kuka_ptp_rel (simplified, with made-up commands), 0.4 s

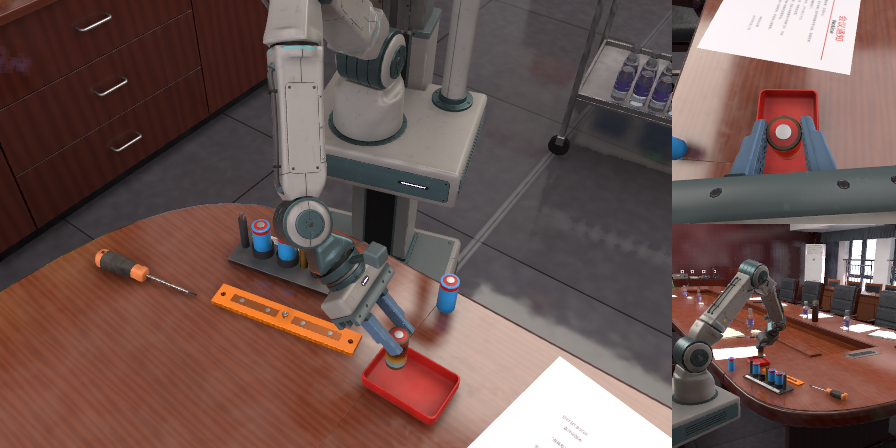R joints 10 39 22 104 53 38 63, 592 215 869, 12 70 -70, 99 -17 0, 31. Torso joints 441. Camera 1170 320 1682, -67 -23 -71, -33 94 0

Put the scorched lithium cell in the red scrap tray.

PTP_REL {A1 -1.64, A2 4.47, A3 1.64, A4 -1.69, A5 0.69, A6 -4.08, A7 -0.93}
GRIP(20.6)
